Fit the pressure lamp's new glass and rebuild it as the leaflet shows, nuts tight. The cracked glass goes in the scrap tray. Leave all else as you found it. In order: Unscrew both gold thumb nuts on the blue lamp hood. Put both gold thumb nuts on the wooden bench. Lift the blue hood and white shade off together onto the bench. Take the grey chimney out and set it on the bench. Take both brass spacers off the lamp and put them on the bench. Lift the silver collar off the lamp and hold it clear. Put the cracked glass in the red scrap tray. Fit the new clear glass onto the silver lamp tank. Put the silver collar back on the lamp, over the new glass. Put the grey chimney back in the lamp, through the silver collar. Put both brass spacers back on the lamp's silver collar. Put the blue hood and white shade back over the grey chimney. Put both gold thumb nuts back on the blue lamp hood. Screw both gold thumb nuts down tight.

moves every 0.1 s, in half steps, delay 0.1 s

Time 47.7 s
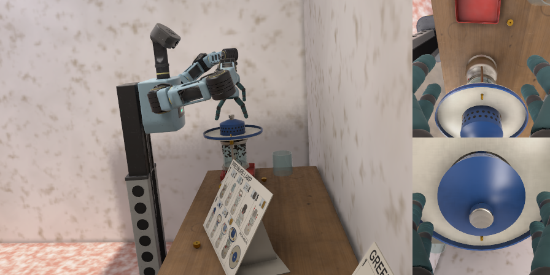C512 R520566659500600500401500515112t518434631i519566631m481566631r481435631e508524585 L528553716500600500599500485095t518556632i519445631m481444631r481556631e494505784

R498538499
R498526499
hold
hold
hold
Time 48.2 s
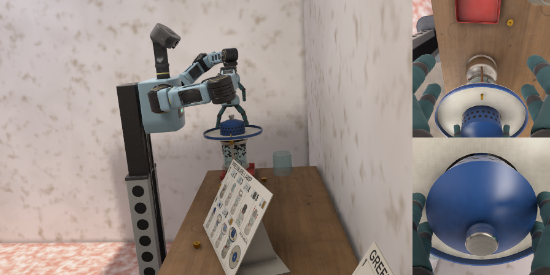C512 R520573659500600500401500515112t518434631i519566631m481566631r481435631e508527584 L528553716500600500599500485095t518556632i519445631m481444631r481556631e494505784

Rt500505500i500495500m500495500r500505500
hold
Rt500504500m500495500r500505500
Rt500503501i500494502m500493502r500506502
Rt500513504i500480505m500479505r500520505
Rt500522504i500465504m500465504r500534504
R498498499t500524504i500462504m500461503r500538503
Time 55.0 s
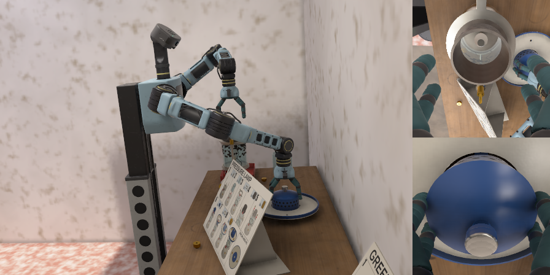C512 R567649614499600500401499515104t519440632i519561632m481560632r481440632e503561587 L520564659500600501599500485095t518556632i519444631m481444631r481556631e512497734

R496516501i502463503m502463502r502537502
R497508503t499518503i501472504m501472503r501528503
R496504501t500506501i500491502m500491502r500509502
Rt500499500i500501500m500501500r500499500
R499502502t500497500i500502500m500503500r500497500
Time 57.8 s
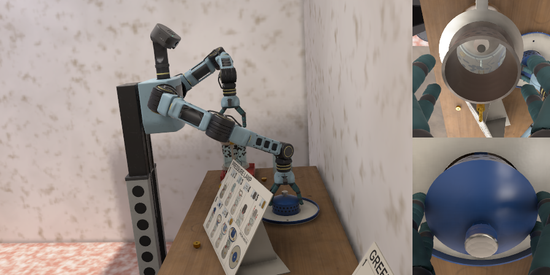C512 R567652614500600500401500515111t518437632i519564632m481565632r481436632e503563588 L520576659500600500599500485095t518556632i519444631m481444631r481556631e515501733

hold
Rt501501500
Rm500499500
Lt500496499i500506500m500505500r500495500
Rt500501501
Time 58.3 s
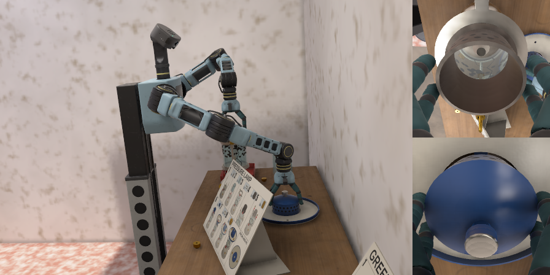C512 R567652614500600500401500515111t519437631i519564632m481564632r481436632e503563588 L520579659500600500599500485093t518555631i519445631m481445631r481555631e515502733

Lt500496500m500505500r500495500
Lt500494500i500506500m500505500r500495500
Lt500494500i500506500m500505500r500495500
Lt500495500i500506500m500505500r500495500
Rr500503500 Lt500500501i500501500m500505500r500495500
Lt500497500i500504500r500497500
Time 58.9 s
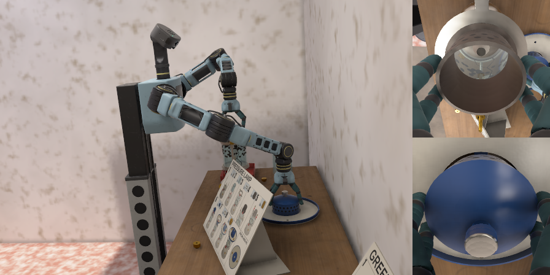C512 R567652614500600500401500515111t519436632i519564632m481564632r481437632e503563588 L520579659500600500599500485077t518546631i519453631m481453631r481546631e515502733

Lt500491500i500513500m500511500r500489500
Lt500485500i500521500m500519500r500481500
Rr500501501 Lt500484499i500524499m500523499r500478499
Ri500496502 L497488503
L497472503
L499448502
L499428502
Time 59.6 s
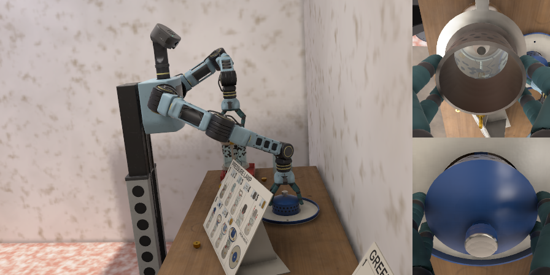C512 R567652614500600500401500515112t519436632i519564632m481564632r481437632e503562588 L520575659500600500599500485076t519546631i519453631m481454631r481546631e515501734

L499412502
L498410500
Ri500495501 L496434501
L499464502
hold
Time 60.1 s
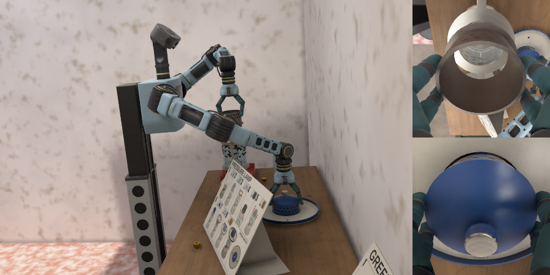C512 R567652614500600500401500515111t519436632i519563632m481564632r481436632e503563588 L520560659500600500599500485076t519546631i519453631m481454631r481546631e512496735

L499496502
Rt500502500
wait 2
R497472503 L533500533
R497444503 L567500564
R495418503t499501501 L594500588
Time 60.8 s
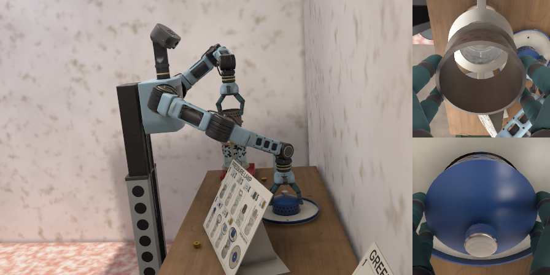C512 R567649614500600500401500515108t519437632i519561633m481564632r481437632e503561586 L525560663500600500599500485076t519546631i519453631m481454631r481546631e512497739

R491406504t500500501i500499500r500500501 L600500597
R473392509t500498500i500504499m500501500r500498499 L600502597e503520561
R458376512t500503499i500499498m500496499r500502498 L597506593
R444364516t500509498i500492498m500489499r500509498 L586520582
R436360518t500509499r500509499 L573538571
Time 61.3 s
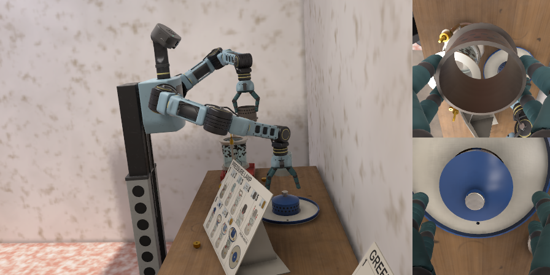C512 R563629616501600500401501515105t518439632i519560632m481562632r481439632e499550575 L543561680499600499599501485076t519546631i519453631m481454631r481546631e513502752

R435358520t500510499i500490499m500489499r500511499 L554564553
R435360520t500512500i500489500m500488500r500511500 L536590537
R437358520t500512500i500488500m500488500r500512500 L517612520
R434360518t500512500i500488500m500487500r500512500e479446474 L507628511
R434358518t500512500i500489500m500488500r500512500 L499636502
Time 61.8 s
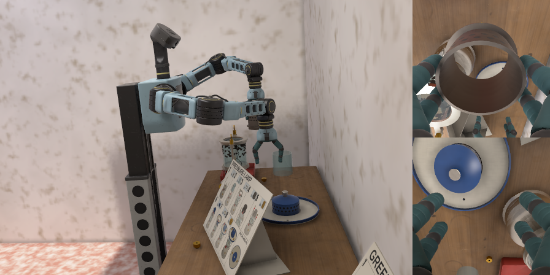C512 R550601620502600500401501515070t518457631i519544631m481544631r481455631e493540566 L553577689499600500599501485076t519546631i519453631m481454631r481546631e516511755

R433360521t500512500i500488500m500488500r500512500 L496640501
R427370522t500512500i500488500m500488500r500512500 L494640499
R418386526t500512500i500488500m500488500r500512500 L496640501e521562476
R399418531t500505500i500489500m500489500r500512500 L496640499e518562473
R385450535t500505500i500494500m500495500r500505500 L496640499
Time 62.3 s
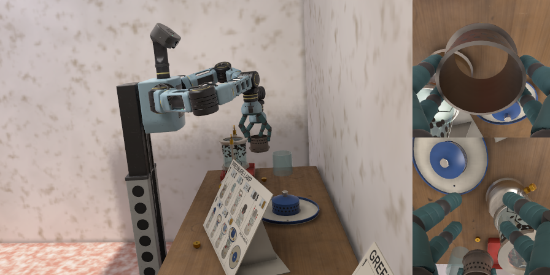C512 R536574624501600500401501515035t518476631i519527631m481526631r481473631e490531563 L553606689499600500599501485076t519546631i519453631m481454631r481546631e521523751

R385484535t500501500i500498500r500502500 L496640499
R400508531t500507498i500491497m500492497r500508497 L496640501
R433516521t500501500i500498500m500499500r500502500 L496636501
R464512511501500504500t500507498i500489497m500490497r500511497 L496626499
Rt500498501i500502501m500502501r500499501 L496606499
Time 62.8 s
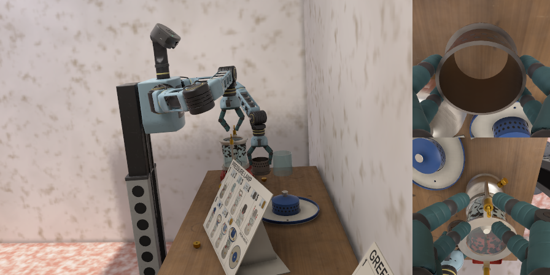C512 R517572630501600500401501515022t518481630i519519630m481519630r481481630e486531561 L553635689499600500599501485076t519546631i519453631m481454631r481546631e523539744

Rt500498501m500502501 L496584499
L496558501
L496538501
L496520501
Lt500489500i500518500m500517500r500484500
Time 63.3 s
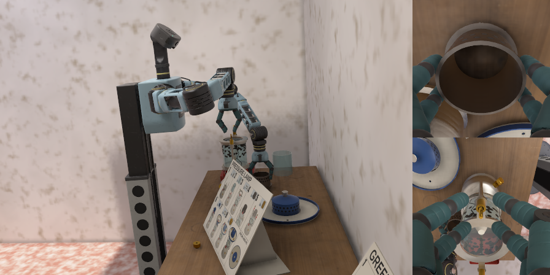C512 R516572630500600500401500515024t518480631i519520631m481520631r481480631e486531561 L553650689499600500599501485076t519546631i519453631m481454631r481546631e522547741

Lt500496500i500506500m500506500r500495500
L498500499t500501500i500499500m500499500r500501500
Lt500503500i500497500m500497500r500503500
R499498502 Lt500505500i500495500m500495500r500505500
Lt500510500i500490500m500490500r500510500
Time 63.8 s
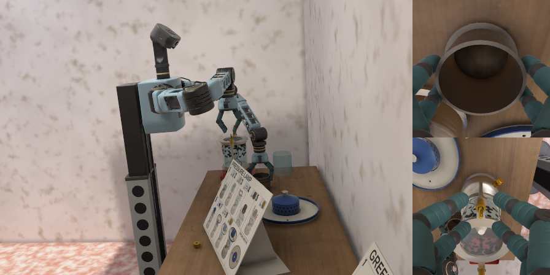C512 R516572630500600500401500515024t518480631i519520631m481520631r481480631e486531561 L553650689500600500599500485085t519551631i519449631m481449631r481550631e522548741

Lt500508500i500493500m500493500r500508500
Lt500504500i500496500r500505500
Lr500501500
L499484502
L499458502
L498422500
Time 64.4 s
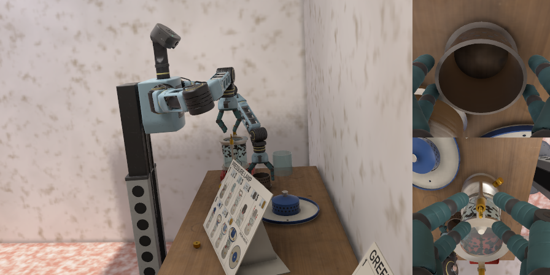C512 R516572630500600500401500515024t518480631i519520631m481520631r481480631e486531561 L553648689500600500599500485097t519557631i519444631m481444631r481556631e523546742

L494392501e503424530
L492368502
L490354502
L490346502t500487500i500512500m500513500r500488500
L490342502i500513500
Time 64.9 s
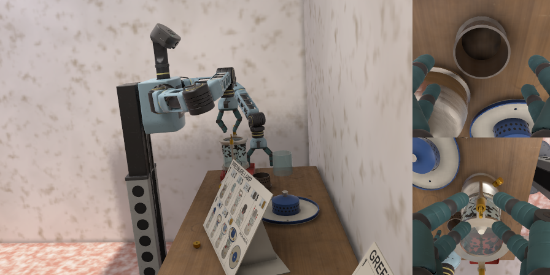C512 R516572630500600500401500515024t518480631i519520631m481520631r481480631e486531561 L552625689501600499599499485096t519556631i519444631m481444631r481556631e522529749

L488342503t500487500i500512500m500512500r500489500
L488340501t500487500i500512500m500512500r500489500
L488342501t500487500i500512500m500512500r500488500
L488342501t500488500i500512500m500512500r500488500e473430515
Re500492502 L478352501t500488500i500512500m500512500r500488500
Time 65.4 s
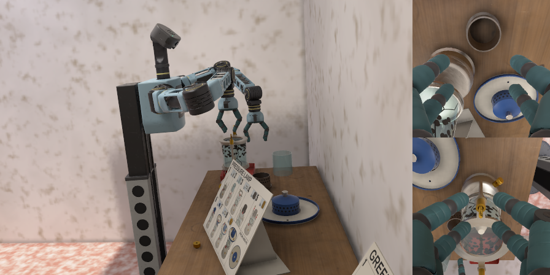C512 R516572630500600500401500515024t518480631i519520631m481520631r481480631e486531561 L550593689501600499599499485054t519533631i519463631m481464631r481537631e517514756

L461370499t500489500i500512500m500512500r500488500
L430400501t500495500i500511500m500511500r500488500
L399434500t500496500i500505500m500505500r500494500
L383470500t500499500i500501500m500501500r500498500
L385502500t500495499i500506498m500506498r500494498
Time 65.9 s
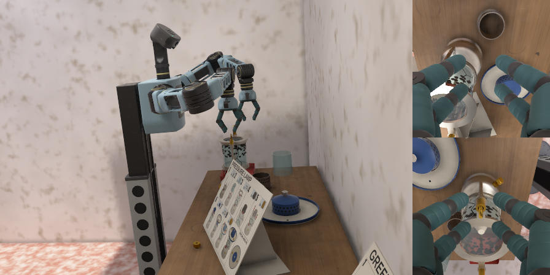C512 R516572630500600500401500515024t518480631i519520631m481520631r481480631e486530561 L538571689501600499599499485028t519522631i519477631m481478631r481523631e511503760

L409516500t499500500i500501500m500501500r500498500
L447516501t500496499i500508498m500508498r500491498
L475508500t500501501i500500501m500499501r500501501
hold
L496500501m500497501
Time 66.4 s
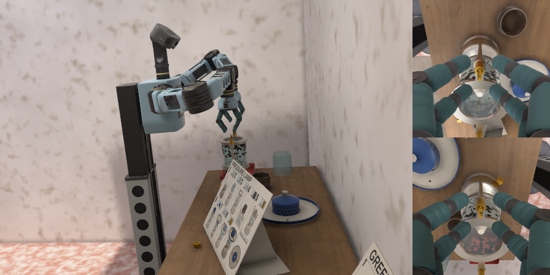C512 R516572630500600500401500515024t518480631i519520631m481520631r481480631e486530561 L525573688500600500599500485021t519519631i519481630m481482630r481518631e509502762

Lt500501500r500502500
R496502501 L498502500
R499518502 L496516501
R499534502 L496534501
R499546502 L496546501
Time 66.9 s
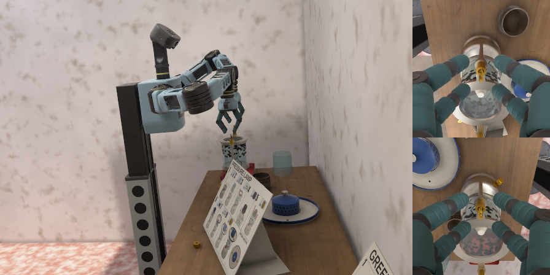C512 R516575630500600500401500515024t518480631i519520631m481520631r481480631e486531561 L524575688500600500599500485024t519521631i519480631m481480631r481521631e510503762

R499550502 L498550500
R498550500 L498548500e510508489
R498546500 L496544501e510510489
R496534501 L496534501
R496522501 L496522501
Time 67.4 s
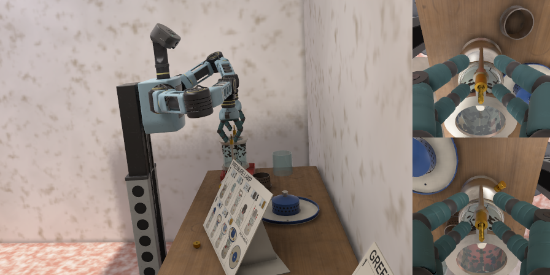C512 R516585630499600500401499515024t518480631i519520631m481520631r481480631e486535560 L524585688499600500599501485024t519521631i519480631m481480631r481521631e512506760

hold
R498504500 L499504502
hold
Rt500505500i500495500m500496500r500505500 Lt500495500i500506500m500505500r500495500
hold
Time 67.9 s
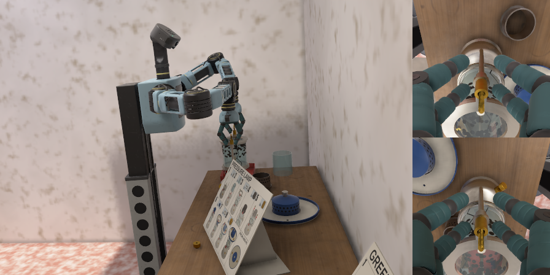C512 R516586630500600500401500515023t518481631i519519631m481520631r481481631e486535560 L524586688500600500599500485022t519519631i519481631m481480631r481520631e513506760

Rt500505500i500495500m500495500r500505500 Lt500495500i500506500m500505500r500495500
Rt500505500i500495500m500495500r500505500 Lt500495500i500506500m500505500r500495500
Rt500505500i500495500m500496500r500505500 Lt500495500i500506500m500505500r500495500
Rt500505500i500495500m500501500r500501500 Lt500495500i500506500m500501500r500499500
Rt500505500i500495500m500501500r500500499 Lt500495500i500506500
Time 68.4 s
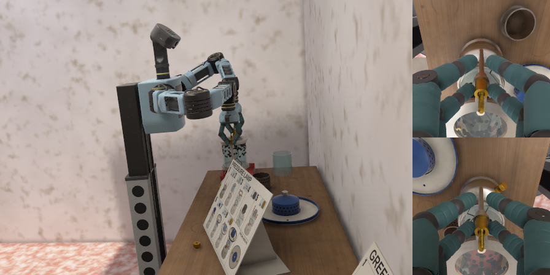C512 R516586630500600500401500515006t518489631i519512631m481515631r481486632e486535560 L524586688500600500599500485005t519511631i519490631m481485632r481515632e513506760

Rt500505500i500495500 Lt500495500i500506500
Rt500505500i500495500m500499500 Lt500495500
Rt500501499i500499499m500498499r500502499 Lt500498499i500504498m500506498r500494498
R499496502t500503498i500495497m500493498r500507498 L498496500t500498498i500504497m500507498r500493498
R499480502t500506496i500490494m500488495r500512496 L498482500
